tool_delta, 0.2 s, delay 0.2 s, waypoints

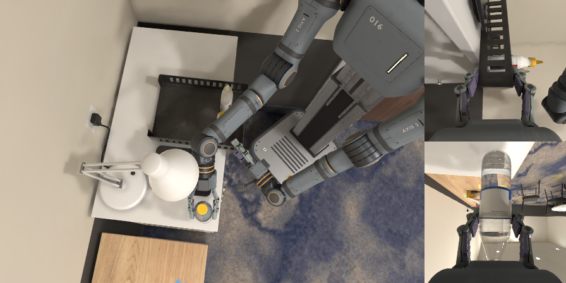R -29 1020 80, -2 57 -82, 100 0 -3, 58. L 82 1095 324, -63 0 77, 0 -100 0, 64. Camera 2077, 0 95 30, 100 0 0

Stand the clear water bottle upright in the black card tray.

R475494466500500500494 L500500500500500500491
